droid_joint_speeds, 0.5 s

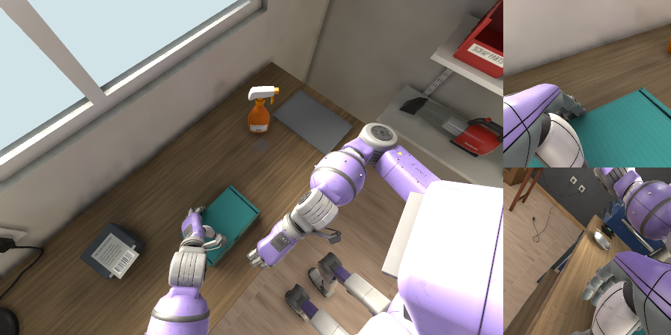R joints 109 22 -78 125 72 -61 4, 353 126 904, 13 12 -98, -10 99 11, 44, tips 15 18 124, 21 76 125, 4 77 125, -12 77 121. L joints 93 68 -62 116 71 -57 56, 523 200 867, -9 -40 -91, -100 0 10, 96, tips 15 11 124, 21 -106 124, 4 -106 125, -12 -106 122. Torso joints 327. Base. Camera 359 191 1577, 30 -27 -92, -64 -77 1

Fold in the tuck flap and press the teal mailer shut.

[0.01, 0.00, 0.00, 0.00, 0.00, -0.01, 0.01, 0.55, 0.000, 0.000, 0.000, 0.000, 0.000, 0.000, 0.000, 0.000, 0.000, 0.000, 0.000, 0.000, 0.12, 0.02, 0.08, -0.07, 0.22, -0.16, -0.12, 0.00, 0.002, 0.004, -0.001, 0.000, 0.000, 0.000, 0.000, 0.000, 0.000, 0.000, 0.000, 0.000, 0.000, 0.000, 0.000, 0.000]
